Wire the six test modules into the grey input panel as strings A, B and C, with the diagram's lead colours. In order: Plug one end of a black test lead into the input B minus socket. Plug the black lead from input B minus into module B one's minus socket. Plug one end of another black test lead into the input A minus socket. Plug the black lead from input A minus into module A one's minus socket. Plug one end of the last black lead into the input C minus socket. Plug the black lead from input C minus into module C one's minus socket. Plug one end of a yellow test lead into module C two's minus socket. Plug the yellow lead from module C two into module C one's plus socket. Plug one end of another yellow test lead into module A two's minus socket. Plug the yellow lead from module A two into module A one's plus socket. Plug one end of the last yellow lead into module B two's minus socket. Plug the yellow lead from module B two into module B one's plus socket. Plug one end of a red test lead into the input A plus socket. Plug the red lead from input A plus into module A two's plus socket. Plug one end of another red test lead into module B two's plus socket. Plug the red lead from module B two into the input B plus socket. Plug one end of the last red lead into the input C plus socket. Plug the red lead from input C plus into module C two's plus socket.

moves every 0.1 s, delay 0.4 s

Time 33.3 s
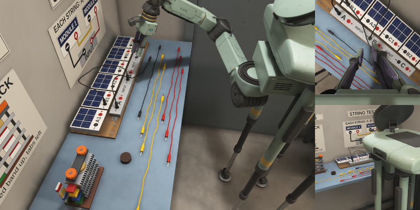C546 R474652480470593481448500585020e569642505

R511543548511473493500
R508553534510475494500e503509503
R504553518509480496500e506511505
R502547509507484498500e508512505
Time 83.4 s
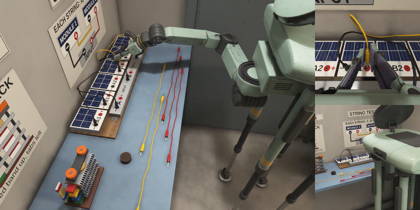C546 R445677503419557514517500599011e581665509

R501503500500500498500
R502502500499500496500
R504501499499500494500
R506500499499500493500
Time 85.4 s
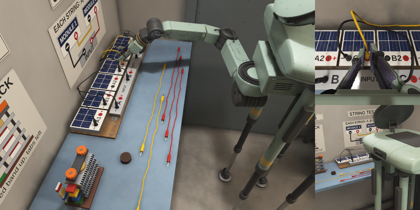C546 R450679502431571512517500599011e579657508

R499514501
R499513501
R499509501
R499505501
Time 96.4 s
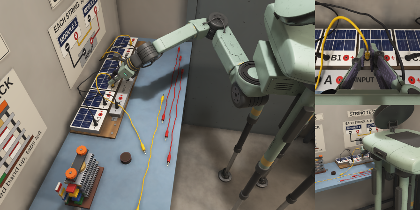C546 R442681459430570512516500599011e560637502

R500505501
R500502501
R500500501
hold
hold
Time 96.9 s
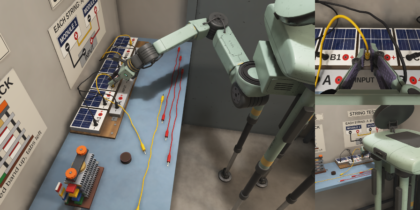C546 R442682459430570512516500599011e561637502

R500499501500501500510
R500499501500500500509
hold
R500500500
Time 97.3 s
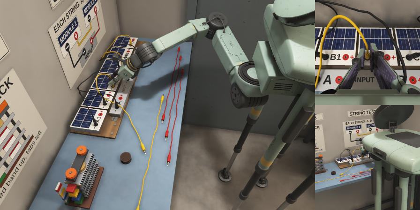C546 R442682459431572511516500599011e561636502

R501498499500501499500
R506485498
R511469496499502497500
R518454491499505495500e502483495
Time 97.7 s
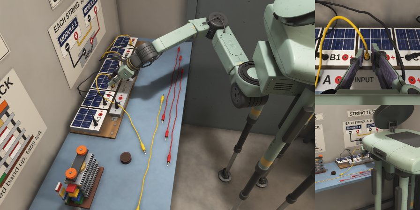C546 R442682460431572512516500599020e561636502

R523447482498507493500e491490494
R527451468497511491500e476492490
R529460456496514488500e463487482
R527477444496517487500e457476472
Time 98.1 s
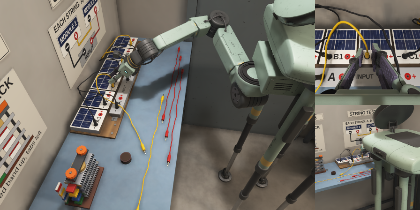C546 R445676459433573512518500598020e562633501

R526490437495518486500
R524499433493519486500e450481462
R523504431492519487500e447492461
R522507433492519488500e453494460
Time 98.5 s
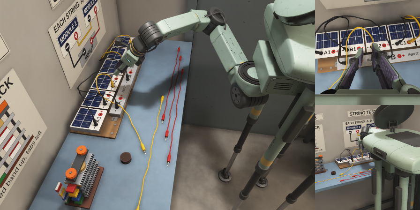C546 R457656445446582519534501594020e550625494

R522508432491519488500
R522512434490520489500
R521519437488521490500
R518532444487522490500
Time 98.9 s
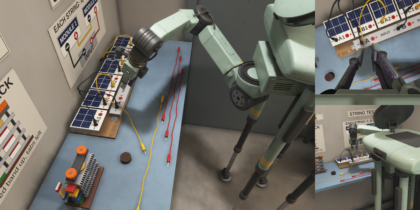C546 R466655422465591522555501584020e536620482

R515543454487522491500
R509548470489519494500
R506546482491516496500e489524505
R503536492493511498500e494522509
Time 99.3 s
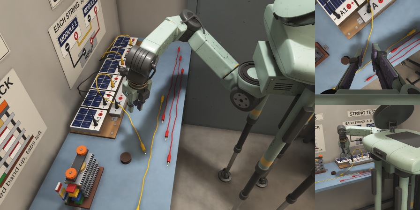C546 R475660395486598517576500565020e522617466

R501527497495508498500
R500515500
hold
hold
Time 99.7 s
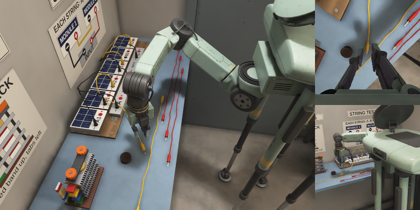C546 R480677382498600504591500542020e515624462

hold
R499507502
R499515504
R499519504500499500500
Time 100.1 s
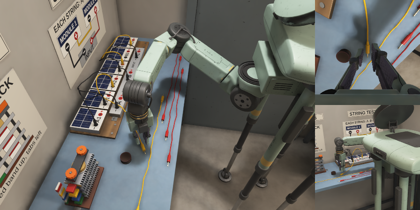C546 R481685381500600500594500535020e514629464

R499519503
R499514502
R500511501
hold
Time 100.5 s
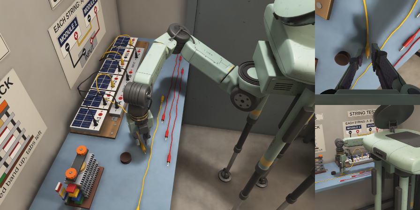C546 R480690382500600500593500536020e514631466

R500502500500500500488
hold
hold
hold
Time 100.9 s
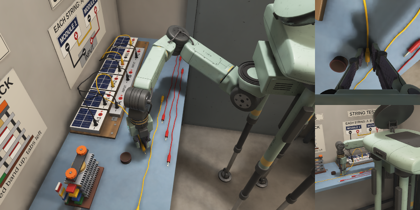C546 R480694382500600500593500536020e514633466

hold
hold
R500497500
R497485502502497501500
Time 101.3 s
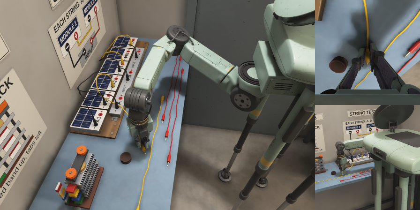C546 R480694382500600500593500536012e514633466

R494470505504493502500
R491454507506489503500
R488444509508487504500
R481440513511483506500e505473485
R473443518513481508500
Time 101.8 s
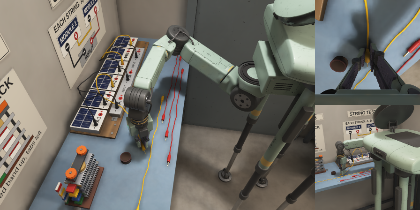C546 R479691383499600502592500539011e514630465

R464454525515479511500
R457464530516477514500
R452476534517476517500e504503509
R448487536516476520500e504512518
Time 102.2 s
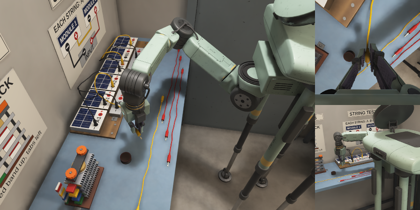C546 R474671386493599511584500554011e516621461

R447499537514477521500e504525528
R447507536513477522500e508529534
R451519533510478522500e513534539
R458529528508480522500
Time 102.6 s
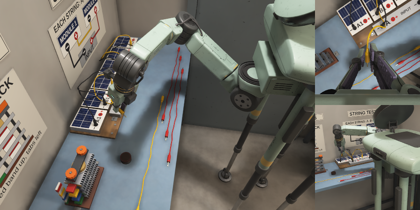C546 R458655397469592525563500577011e519616460

R471536519506483518500
R483538511503487513500
R492534504501491508500
R497525501500495504500
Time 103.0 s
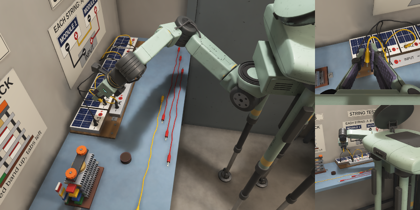C546 R437657411437574525537500593011e521627472

R499514499
R500506500
R500501500500500500500
hold
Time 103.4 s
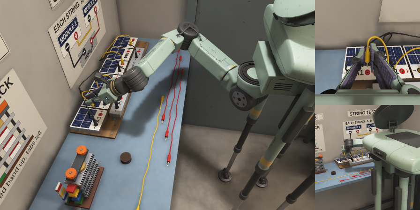C546 R428671417420559515519500598011e526638483

R501501500
R505505500
R509509499
R508510499
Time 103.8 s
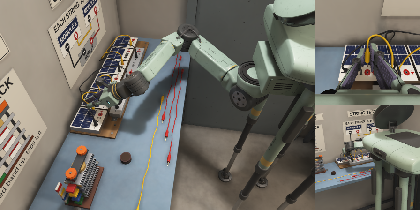C546 R428675417419557514517500599011e526641484

R505508499
R502507500
R501506500
R501505500
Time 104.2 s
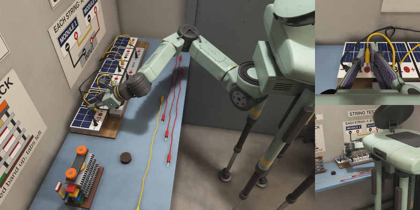C546 R430677416419557514517500599011e527642485

R501505500
R501503500500500498500
R502502499500500496500
R504501499499500494500
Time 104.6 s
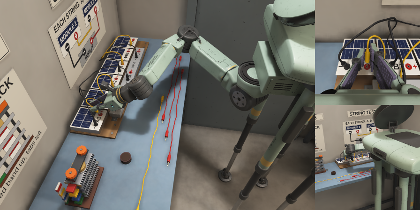C546 R431680416419557514517500599011e527643485

R506500499499500493500
R506500499499500493500
R505501499499500493490
R506501499499500493500
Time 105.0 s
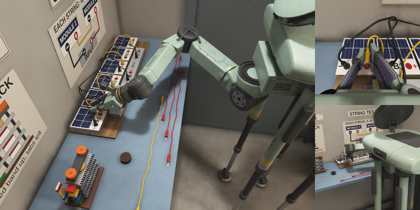C546 R431680416420559514517500599012e527643485

R506501498498500493500
R505502499499500494500
R504502499499499495500
R503502499499500496500
